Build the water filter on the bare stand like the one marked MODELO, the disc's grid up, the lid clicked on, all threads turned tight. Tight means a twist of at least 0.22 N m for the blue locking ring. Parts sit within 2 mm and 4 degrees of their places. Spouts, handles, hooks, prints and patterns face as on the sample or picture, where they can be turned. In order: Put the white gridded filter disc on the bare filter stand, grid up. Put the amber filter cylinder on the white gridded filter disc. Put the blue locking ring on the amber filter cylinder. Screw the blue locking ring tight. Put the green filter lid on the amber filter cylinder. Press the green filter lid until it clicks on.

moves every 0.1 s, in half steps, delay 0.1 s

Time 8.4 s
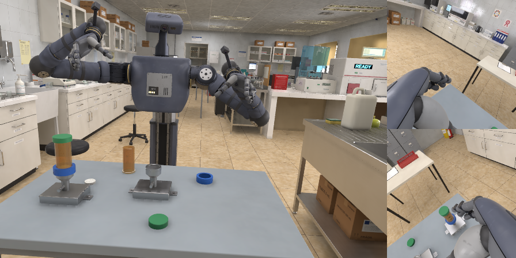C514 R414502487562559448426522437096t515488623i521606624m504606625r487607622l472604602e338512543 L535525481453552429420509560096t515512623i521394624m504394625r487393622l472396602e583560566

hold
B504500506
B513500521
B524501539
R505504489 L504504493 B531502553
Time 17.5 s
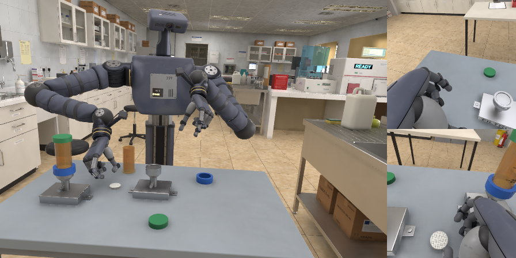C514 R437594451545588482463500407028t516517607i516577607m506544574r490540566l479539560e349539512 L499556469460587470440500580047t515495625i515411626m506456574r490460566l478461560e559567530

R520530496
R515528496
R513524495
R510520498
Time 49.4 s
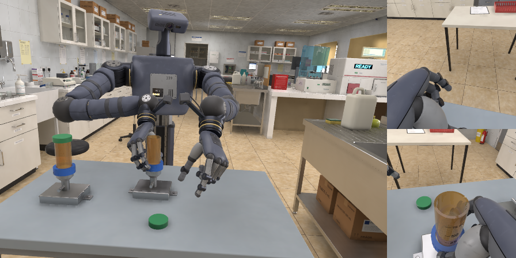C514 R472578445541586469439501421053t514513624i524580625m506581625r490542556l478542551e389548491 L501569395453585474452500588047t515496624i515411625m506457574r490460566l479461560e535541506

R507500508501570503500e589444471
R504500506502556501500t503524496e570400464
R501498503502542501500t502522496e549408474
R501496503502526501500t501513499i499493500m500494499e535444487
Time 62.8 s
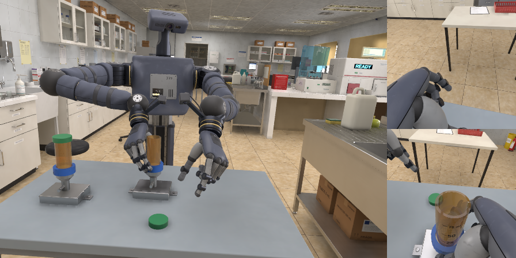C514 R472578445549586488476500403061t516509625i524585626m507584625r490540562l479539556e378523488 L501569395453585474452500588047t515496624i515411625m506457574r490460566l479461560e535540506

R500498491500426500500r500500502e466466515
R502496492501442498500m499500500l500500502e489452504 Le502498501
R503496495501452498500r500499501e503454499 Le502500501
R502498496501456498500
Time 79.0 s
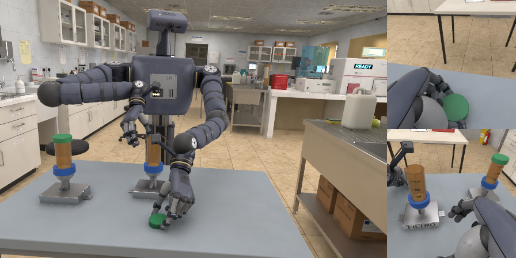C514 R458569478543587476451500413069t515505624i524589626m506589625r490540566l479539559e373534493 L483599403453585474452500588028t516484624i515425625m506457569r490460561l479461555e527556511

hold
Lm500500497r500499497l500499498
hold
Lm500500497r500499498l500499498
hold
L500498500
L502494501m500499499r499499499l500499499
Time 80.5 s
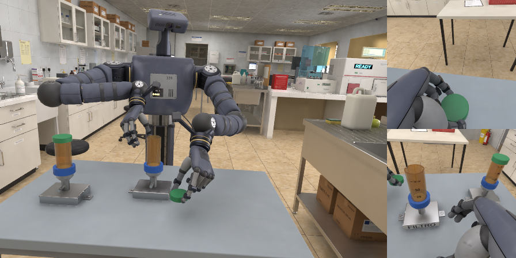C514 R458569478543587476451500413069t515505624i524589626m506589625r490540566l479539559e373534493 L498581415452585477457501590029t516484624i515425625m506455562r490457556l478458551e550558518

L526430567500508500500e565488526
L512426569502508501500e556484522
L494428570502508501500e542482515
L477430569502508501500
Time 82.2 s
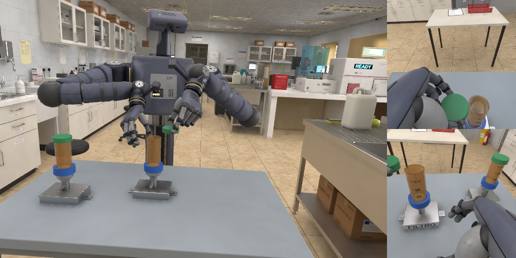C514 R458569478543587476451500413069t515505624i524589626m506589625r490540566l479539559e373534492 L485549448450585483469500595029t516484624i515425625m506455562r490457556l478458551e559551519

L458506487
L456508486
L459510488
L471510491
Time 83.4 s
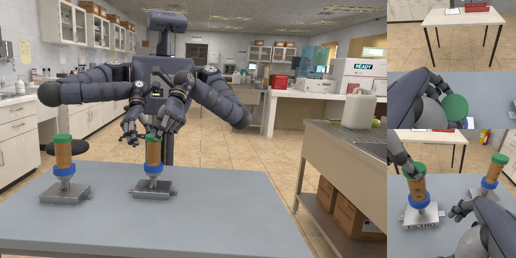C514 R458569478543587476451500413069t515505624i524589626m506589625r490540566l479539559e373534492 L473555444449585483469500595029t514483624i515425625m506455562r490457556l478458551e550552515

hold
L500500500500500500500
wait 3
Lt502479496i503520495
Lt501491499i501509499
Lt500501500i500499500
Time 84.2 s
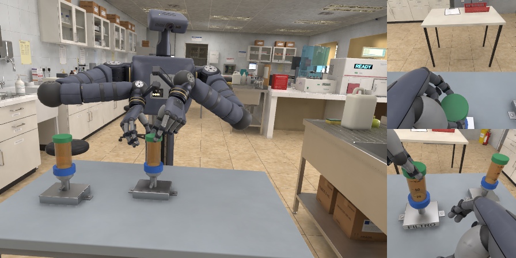C514 R458569478543587476451500413069t515505624i524589626m506589625r490540566l479539559e373534492 L473555444449585483469500595029t514484624i515424625m506455562r490457556l478458551e550553515

Lt500502500i500498500
Lt500503500i500497500
Lt500504500i500497500
Li500496500m500501504r500502504l500501503
Lt500501500m500502507r500501503
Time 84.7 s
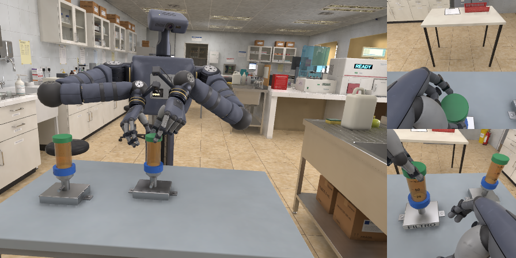C514 R458569478543587476451500413069t515505624i524589626m506589625r490540566l479539559e373534492 L473555444449585483469500595036t515488624i515420625m506455562r490457556l478458551e550553515

L500500500m500501508r500502507l501502506
Lm500500507r500501504l500501503
L500502500m500500505r500500504l500500503
L501498503r500500502l500500502
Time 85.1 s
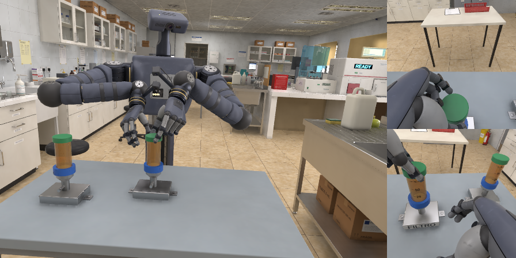C514 R458569478543587476451500413069t515505624i524589626m506589625r490540566l479539559e373534492 L473555444449585483469501595036t515488624i515418625m506456572r490459562l478460556e550553516

L501490503r500500502
L502480501r500500502
L502474501t500498500i500503500r500501502l501501502
L502480501t500489500i500511500
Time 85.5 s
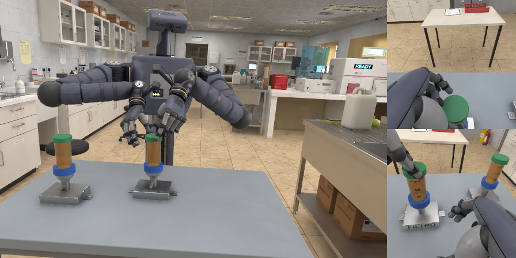C514 R458569478543587476451500413069t515505624i524589626m506589625r490540566l479539559e373534492 L473553444449585483469500595036t515488624i515418625m506457574r490459565l478460558e550552515

L501488503t500488500i500512500
Lt500489500i500512500
L500498500t500490500i500512500
Lt500491500i500506500
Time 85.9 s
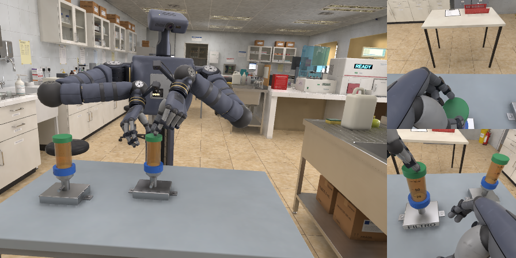C514 R458569478543587476451500413069t515505624i524589626m506589625r490540566l479539559e373534492 L474550444449585483469500595015t515475624i515433626m506457574r490460566l479461560e550550514

L500502500t500495500i500506500
Lt500496500
L500502500t500499499i500504499
L500502500t501489497i502512496m500500499r500500498l500499498
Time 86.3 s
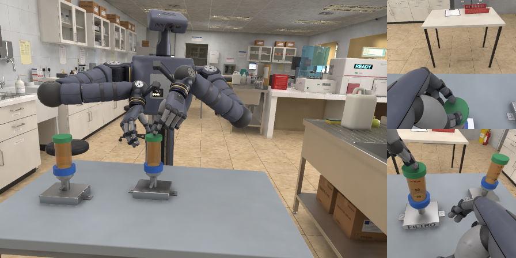C514 R458569478543587476451500413069t515505624i524589626m506589625r490540566l479539559e373534492 L474551444449585483469501595006t515469624i515439626m506457574r490460566l479461560e550551514

Lt500498499i500503499m500500501r499500500l500499500
L500502500t501492498i501507498m500500499r500500499l500500499
L500504500t501488496i502511496m500500497r500500497l500500497
L500508500t502486495i503514494l501500497
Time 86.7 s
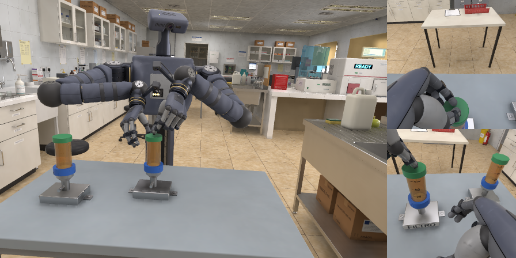C514 R458569478543587476451500413069t515505624i524589626m506589625r490540566l479539559e373534492 L474551444449585483469501595000t516460622i517448623m506457572r490460564l478461558e550551515

L500510500t499507503i498491503m500500502r500500502l501500502
L502514501m500500502r500500502l500500502
L500522500i498492502m500500503r500500502
L500530500503500499500t498509502i499494501r500500501l500500501
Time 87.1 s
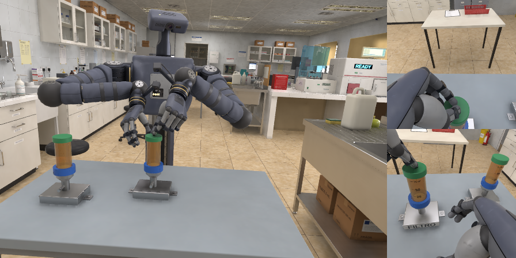C514 R458569479543587475451500413069t515505624i524589626m506589625r490540566l479539559e373534492 L474552444449584482469502595000t517460623i516445624m506457573r490460565l478461559e550552515

L500538500t497510502i498493501
L498540499t496512503i498493502
L499542497t496513503i498492502
L499544497t495515504
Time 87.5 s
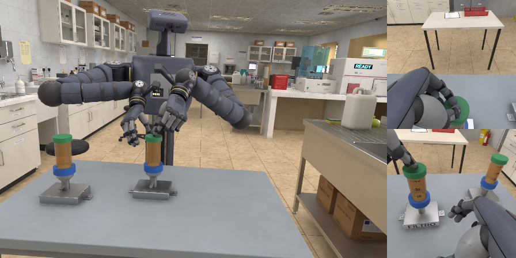C514 R458569479543587475451500413069t515505624i524589626m506589625r490540566l479539559e373534493 L474552445448583481469503595000t517460622i517444624m506457575r490460566l479461559e550553516

Lt495516504i498491503
Lt494517504i497490503
Lt493519504i496489503
Lt493520504i496488503
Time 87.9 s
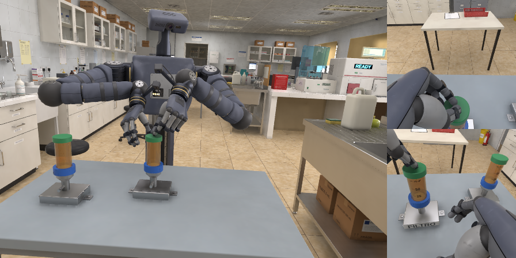C514 R458569479543587475451500413069t515505624i524589626m506589625r490540566l479539559e373534493 L474552445448583480469503595000t518460623i517444624m506457574r490460566l479461560e551553516

L497540496t492522504i496487503
L497536496t492523503i496486503
L498526499t492524503i496485503
L498514499t491525503i496484503
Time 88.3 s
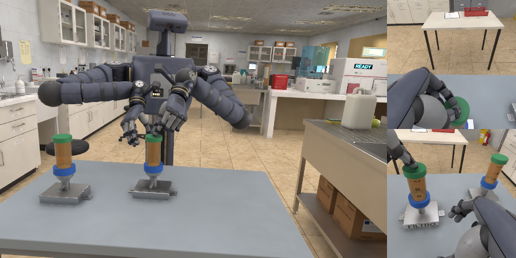C514 R458569479543587475451500413069t515505624i524589626m506589625r490540566l479539559e373534493 L474552444448583481469502595000t517462623i516444624m506457574r490460566l479461560e550553516

L500498500t491523503i496484503
L503482504t491520501i496485501
L510470511t496517498i497482498e507480494
L519464520t504506498i500486498e518478499
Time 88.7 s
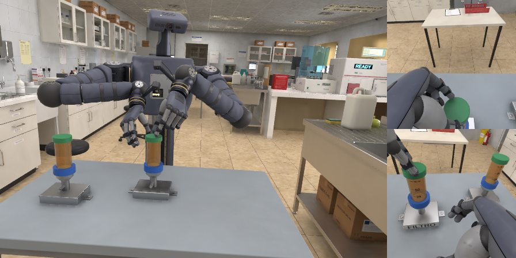C514 R458569478543587476451500413069t515505624i524589626m506589625r490540566l479539559e373534492 L475548445449585483469500595033t509488626i513424627m506457575r490460566l479461560e550550514

L529470529t506507498i501487498
L536476537t505512499i502485499
L541482541t503520499i502481499
L541484541t501517499i501484498
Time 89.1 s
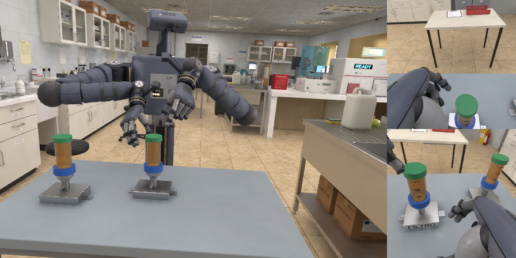C514 R458569478543587476451500413069t515505624i524589626m506589625r490540566l479539559e373534493 L481543452449585483468500595052t514498624i514406625m506457575r490460566l479461560e555548516

L536486537
L531488532
L523492522
L514496513i500497499
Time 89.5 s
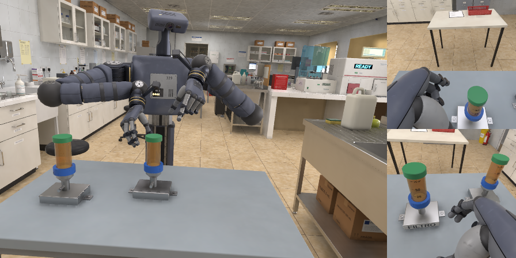C514 R458569478543587476451500413069t515505624i524589626m506589625r490540566l479539559e373534493 L489540459449584483468500595070t515512623i515397625m506457575r490460566l479461560e563549521

L506500507
L501500503
hold
hold
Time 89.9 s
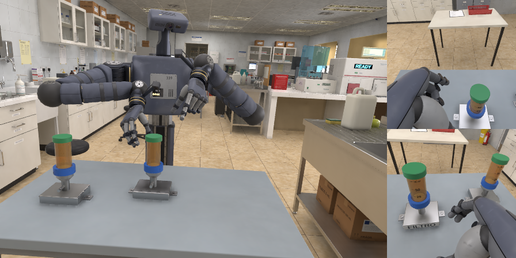C514 R458569478543587476451500413069t515505624i524589626m506589625r490540566l479539559e373534493 L489540460449585483469500595071t515512623i515396624m506457575r490460566l479461560e564549521

hold
hold
hold
hold
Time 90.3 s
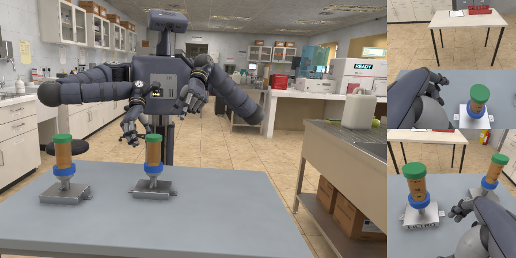C514 R458569478543587476451500413069t515505624i524589626m506589625r490540566l479539559e373534493 L489540460449585483469500595071t515512623i515395624m506457575r490460566l479461560e564549521

hold
hold
hold
hold
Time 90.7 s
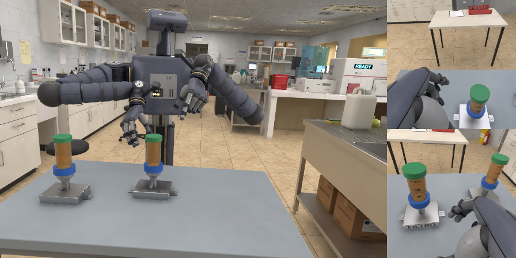C514 R458569478543587476451500413069t515505624i524589626m506589625r490540566l479539559e373534493 L489540460449585483469500595071t515512623i515395624m506457575r490460566l479461560e564549521

done
